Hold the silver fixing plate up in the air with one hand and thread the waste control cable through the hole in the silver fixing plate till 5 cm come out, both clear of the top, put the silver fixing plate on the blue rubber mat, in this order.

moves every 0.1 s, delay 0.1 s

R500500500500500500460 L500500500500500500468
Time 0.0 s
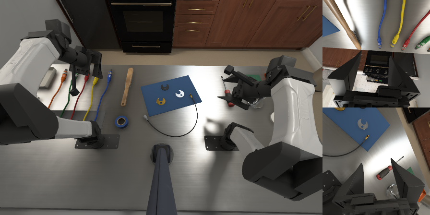C561 R564618339475584548534462586075 L419623360518587546405504530075

R497504498498494496460 L516503499501502501500
R492510496496485489472 L540508497502506501500
R488514494496477483500 L562513496503509502500
R487516494496473480500 L572517496503510502500
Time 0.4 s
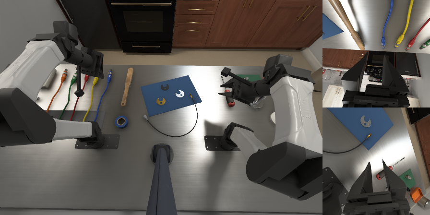C561 R562621337477588542518462591032 L430625360520586546407503536043

R487519493496472480500 L575518497502510502500
R487521492497472480500 L575518496502510501500
R486521491498472480500 L576516495503511500500
R486521490499472479500 L578514494505511499500
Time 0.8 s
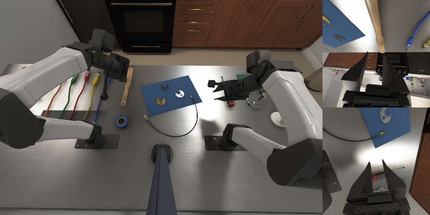C561 R557628335487594532479466592032 L456631359525585547412500547043

R486521489499472479500 L578512494505511499500
R487520489500472479500 L577513495505510499500
R487518491502472480500 L577514497504510498500
R487517491503472480500 L578514499504511497500
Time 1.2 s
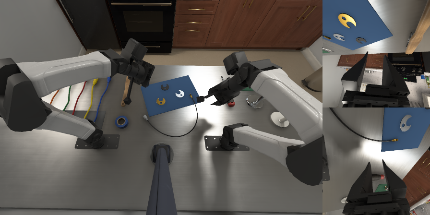C561 R552634331500595530444475579032 L482635357533582548419499558043

R487518492505471481500 L578515497504511496500
R487519492506471481500 L577516494504511496500
R487519492507472481500 L573516492504511496500
R487519493508472481500 L568516493503510496500
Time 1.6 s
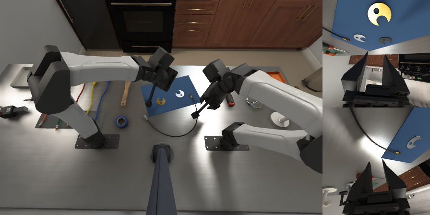C561 R548640329510592538417487554032 L508640356543578546427499568043

R488518494509473483500 L556514494502508496500
R490516495509475485500 L541511496501506497500
R492511496507482489500 L526507497501504498500
R496506498504489493500
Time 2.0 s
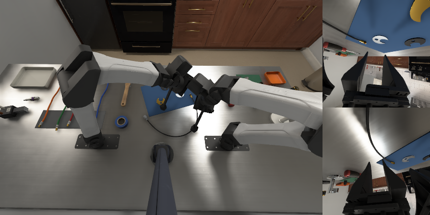C561 R544646327513586550404499527032 L523644354549575544433500574043

hold
hold
R500511503502499499500 L507511503499503501500
R500520507505499499500 L510521506499505502500
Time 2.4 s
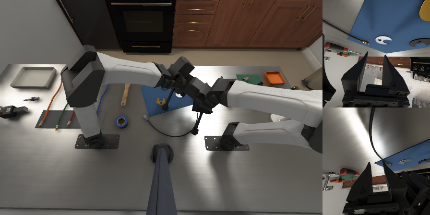C561 R543647327513584552403500524032 L524645355549575544433501575043

R500524506505498499500 L512528506498505502500
R499522505 L508529506498504502500
R499517502502499499500 L504525504499502502500
R500513500 L500521501499501502500
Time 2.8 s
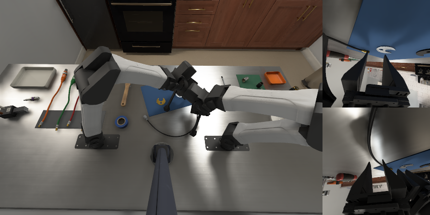C561 R543653329513582556402500522032 L527654356549578539437500578043

R501511499 L499514500
hold
L495514499
hold
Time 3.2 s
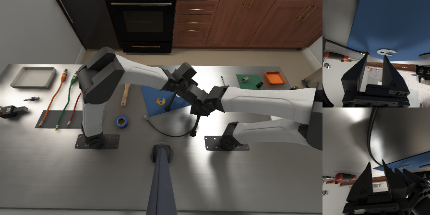C561 R543653329513581557402500522032 L528654357550576540437500578043

hold
L487508498497498504500
L480505498496495505500
L480512498
L484519499
L490517500498498503500
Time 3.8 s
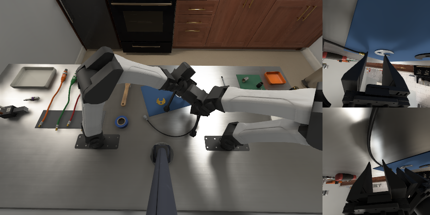C561 R543653329513581557402500522032 L526655357548578540435501576043

R501511499 L490517500
hold
hold
R501511499499500500468 L490517500498498504460
R501511499 L490517500498498504460
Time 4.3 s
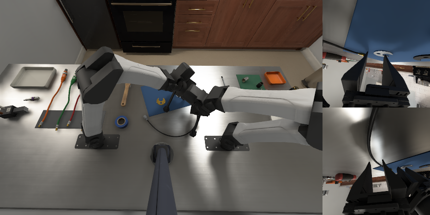C561 R541654329510582557402497522017 L526655357548578541435500576042

L490517499498499503460
hold
hold
hold
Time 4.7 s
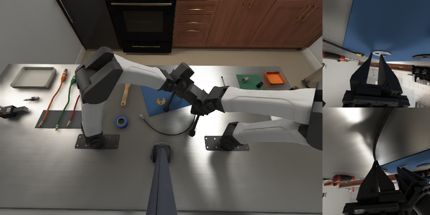C561 R541654329510581557402497521003 L525655357548577542434500575022

hold
hold
hold
hold
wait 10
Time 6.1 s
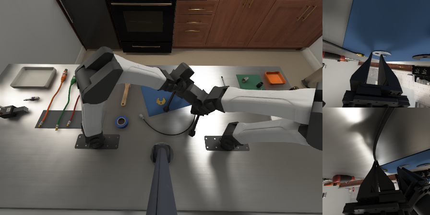C561 R541654329510581557402497521003 L525655357548577542434500575022

R505500496500502498500 L490497497491498503500
R503489495501502499500 L490479497485497501500
R501482493503501500500 L490476496478496501500
R494476493505499502500 L495478496476495498500
R488477492507497504500 L499481497475494496500
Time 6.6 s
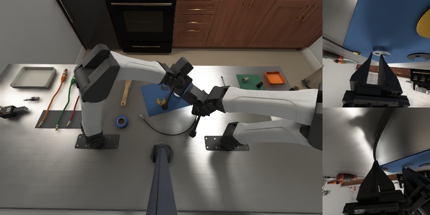C561 R542651327512581558403498522003 L522652356545585529431512572022

R485479489508497505500 L500483497474493495500
R484483487509496505500 L499485497474493495500
R484485485510496505500 L498486496474493496500
R484488485510496504500 L497486497474493496500
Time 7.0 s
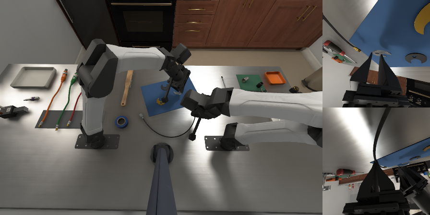C561 R537644323505576565402492518003 L521646355548588506428536559022

R484489485510496504500 L497486497474493496500
R484490486509496504500 L497487498474493496500
R485491488509496503500 L497488498474493496500
R487492490508497503500 L498489499473493496500
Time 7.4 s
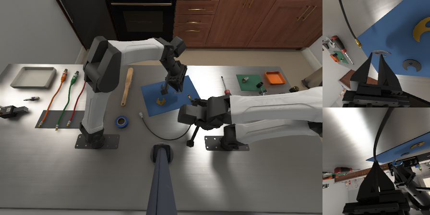C561 R532641318499569573402486512003 L520642353551584483425554539022

R489493492506497503500 L498490499473492496500
R491494494505498503500 L498489499473492496500
R492495496504498503500 L497489498474492496500
R494496497504498502500 L498489499474493495500
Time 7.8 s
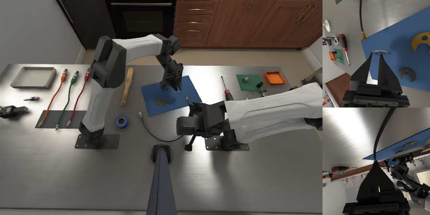C561 R529640315495564577402483508003 L519638352557573462425565514022

R495497497 L499491499475493495500
R496497498503499501500 L500493500482495496500
L500496500490497498500
hold
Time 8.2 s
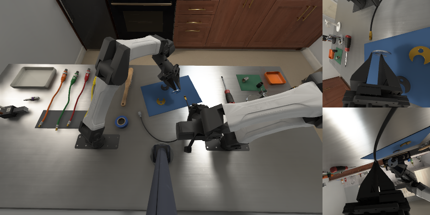C561 R528639314493562578402482506003 L518636352562560450428569492022

R498498501
hold
hold
hold
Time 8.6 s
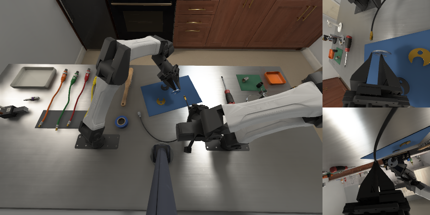C561 R528639314493561579402482506003 L518636352563559449428569491022

hold
hold
hold
R489500505501500502500
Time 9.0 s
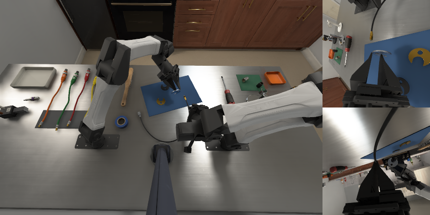C561 R528639313493561579402482506003 L518636352563559449428569491022

R481501508502501502500
R478502511
R481501511502501502500
R487500510
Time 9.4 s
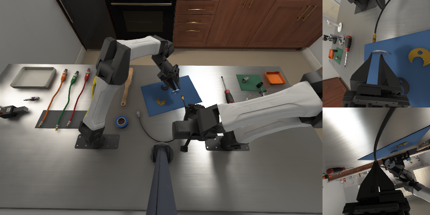C561 R523640316493561579402481506003 L518636352563559449428569491022

R491498508501500503500
hold
hold
hold
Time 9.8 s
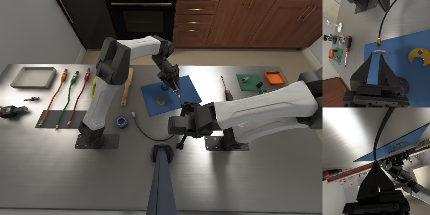C561 R520640318492560579402479506003 L518636352563559449428569491022

hold
hold
hold
hold
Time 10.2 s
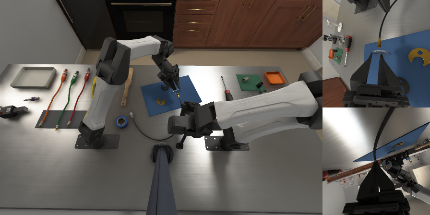C561 R520640318492560579402479506003 L518636352563559449428569491022

hold
hold
R499498505
R499497507501501500500
R500498508
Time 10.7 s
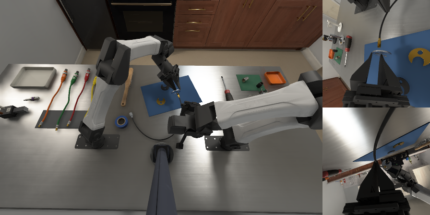C561 R520640319492560580402479506003 L518636352563559449428569491022

R499498507
R499498505
hold
hold
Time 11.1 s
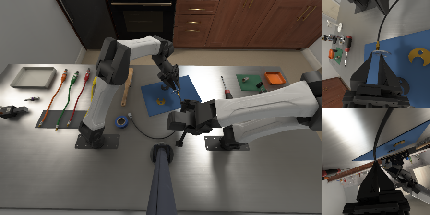C561 R521640320493560580402479507003 L518636352563559449428569491022

hold
hold
hold
hold
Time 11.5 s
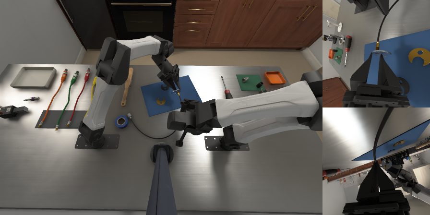C561 R521640320493560580402479507003 L518636352563559449428569491022

hold
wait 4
R500500502500501500500 L502498502
R501500503
L501497502499499499500
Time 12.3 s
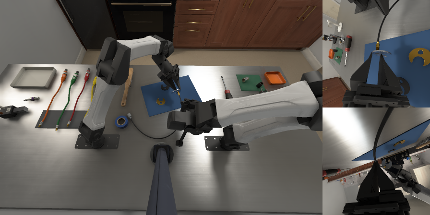C561 R521640321493560580402479507002 L518636352563559449428569491022

hold
hold
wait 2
R499499502
R499499503500500500500 L501497501
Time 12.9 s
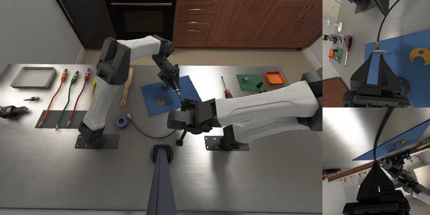C561 R521640321494560580402480507002 L518635352563559449428569491022

R499499504501500499500
R499499505501499499500
R499498505501499498500
R499498505
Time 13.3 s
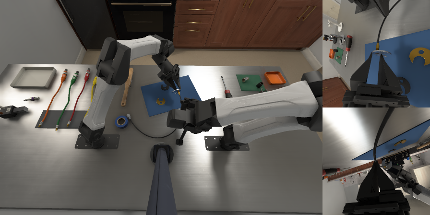C561 R521640322494559580402481507002 L518635352563559449428569491022

R499498504
R498498503501500500500
hold
hold
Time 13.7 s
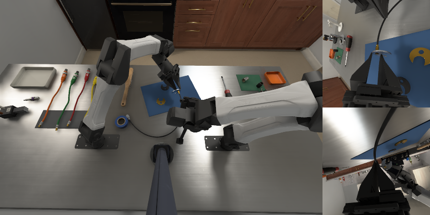C561 R521640323495559580402483506002 L518635352563559449428569491022

hold
R497498505
R495497509
R493498513500500500500
R492499515500500499500
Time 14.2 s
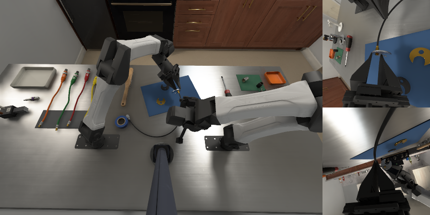C561 R520639325495559580402483506002 L518635352563559449428569491022

R492498520
R492496525
R493494528
R493493529
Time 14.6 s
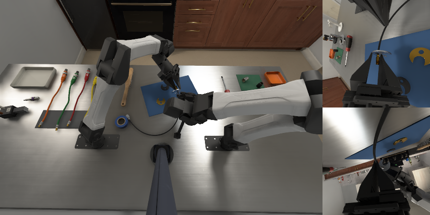C561 R519639331496560580401485506002 L518635352563559449428569491022

R495492528
R497492527
R499493520
R499496511501500501500
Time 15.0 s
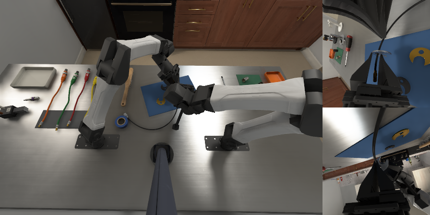C561 R518637340495560580401484506002 L518635352563559449428569491022

hold
hold
hold
R501506501497501499500 L502503499506500500500
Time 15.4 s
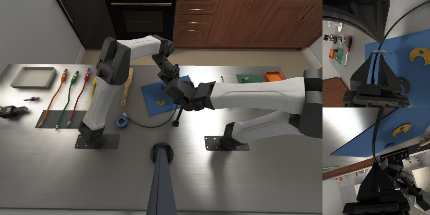C561 R518637342495559581401484506002 L518635352563559449428569491022

R503512500493501498500 L504509498514500502500
R502516499491500497500 L502513499519500503500
R500515499491500498500 L501512499519500504500
R499513500492500498500 L501510498517500504500
